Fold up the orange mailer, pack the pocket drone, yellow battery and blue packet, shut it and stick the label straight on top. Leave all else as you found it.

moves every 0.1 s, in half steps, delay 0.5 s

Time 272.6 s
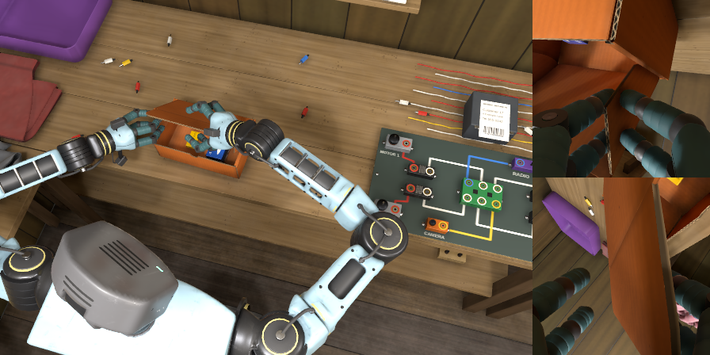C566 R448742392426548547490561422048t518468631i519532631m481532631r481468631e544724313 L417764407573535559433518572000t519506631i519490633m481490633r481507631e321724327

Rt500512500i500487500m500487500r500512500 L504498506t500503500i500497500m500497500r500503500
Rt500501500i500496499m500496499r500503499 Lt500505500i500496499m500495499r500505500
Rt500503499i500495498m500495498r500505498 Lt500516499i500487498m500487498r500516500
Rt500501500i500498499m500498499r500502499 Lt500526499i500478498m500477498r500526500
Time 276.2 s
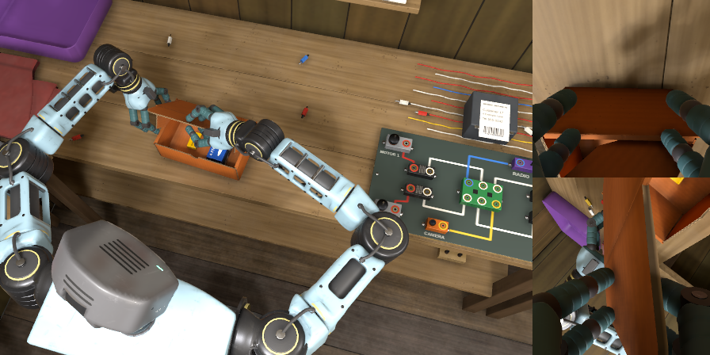C566 R448742392426548547490562422007t518487631i519511630m481511631r481487631e544724313 L413775418523597492533500595070t518543631i519457631m481457630r481543631e358727359

Lm500499502
hold
Rt500499501i500504501m500503501r500498501 Lr500499501
hold
R500498500t500499500
hold
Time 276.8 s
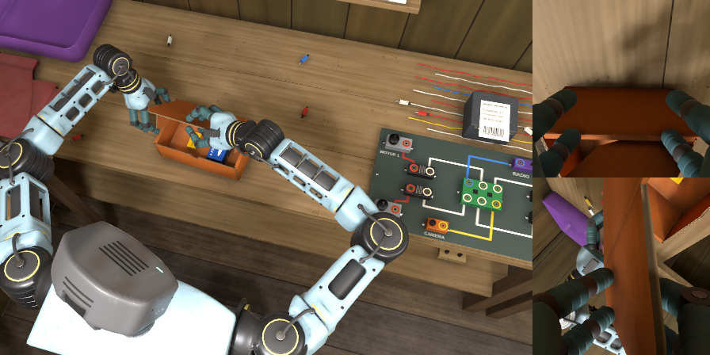C566 R448742391426548547490562422008t518487631i519511630m481511631r481487631e544724313 L413775418524597491533501595070t518543631i519457631m481457630r481543631e358727359

Rm500501500
R500500500r500501500
Lm500500501
hold
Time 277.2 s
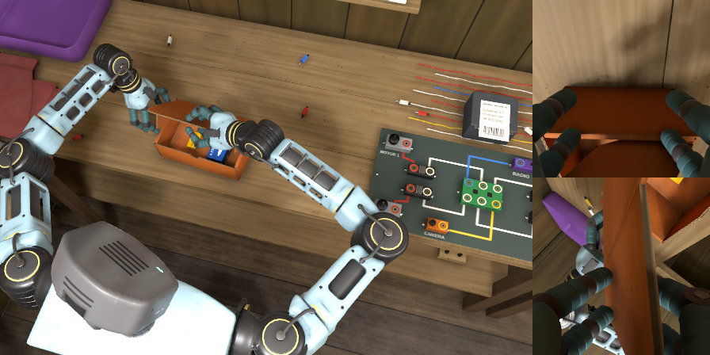C566 R448742391426548547490562422012t518485632i519514631m481514631r481485631e544724313 L413775418524597491533501595070t518543631i519457631m481457631r481543631e359727359

Rt500505500i500494500m500494500
hold
Rt500502500 Lr500500499
Rt500499500i500494500m500494500
Rt500504499i500495498m500495498r500506498
Rt500514494i500482490m500481490r500521491
Rt500523488i500471480m500471480r500532481
Rt500524485i500468475m500469476r500534476 Lr500500501
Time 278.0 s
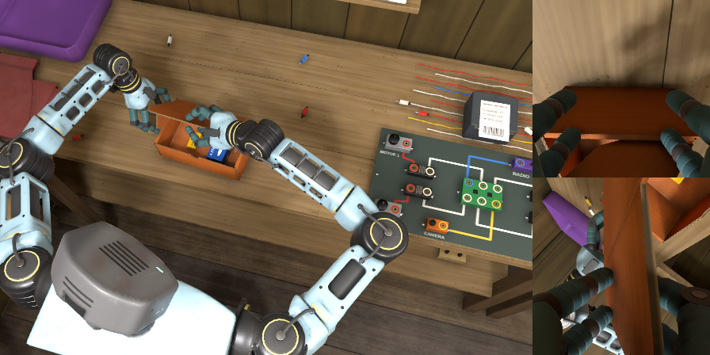C566 R448742392426548547490562422007t518488631i519511631m481511631r481485632e544724313 L413775418524597491533501595070t518543631i519457631m481457631r481543631e359727359

R499508491508504497500t500523486r500533477 L501512496
R494526472526512489500t500522487r500532478
R488550453550514483500
R482576440569510477500
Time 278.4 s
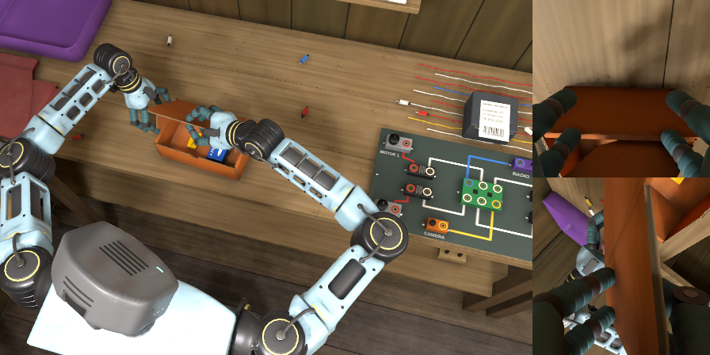C566 R448742392426548547490562422000t518491630i519505630m481504630r481490630e544724313 L414775418523597490533502594070t518543631i519457631m481457631r481543630e359727359

R482584440576504476500
R485574451568500479500e482654435
R488560465558500482500e453686409 Lm500498500
R491554473549502485500e417704380
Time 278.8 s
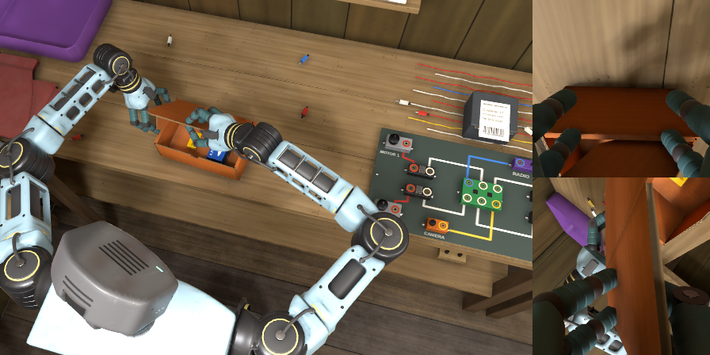C566 R447743391428547551489565425000t518492630i519504630m481503629r481491630e545724313 L413775418524597491533501595070t518543631i519457631m481457631r481543631e359727359

R497558480550504483500e388694356
R501568485557504479500e379658346
R504570489562506477500e395608365
R506550496557506479500e428560408
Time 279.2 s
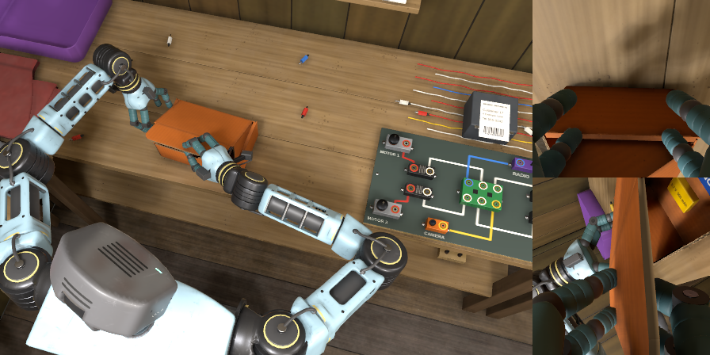C566 R444755382435532569497590456000t518492630i519504630m481503629r481491630e546741305 L413775418524597491532501595070t518543631i519457631m481458631r481543631e359727359

R509520504548504482500e459528452
R511482515535504488500e478510490 Lm500498502
R514456525528502489500t500520488m500472478e489504513
R518444537528502489500e497496529
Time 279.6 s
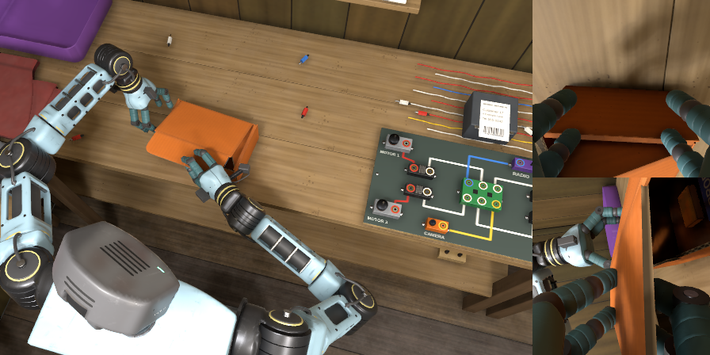C566 R443764378437517575506598483000t518492629i519505630m481503629r481490630e531771285 L414776418523597490533502595070t518543631i519457631m481457631r481543631e359727359

R520444542533502487500e505490538
R520456544541502483500i500467474m500472479e513484544 Lr500500499
R520470544548502482500 Lm500498501
R517486539550504483500
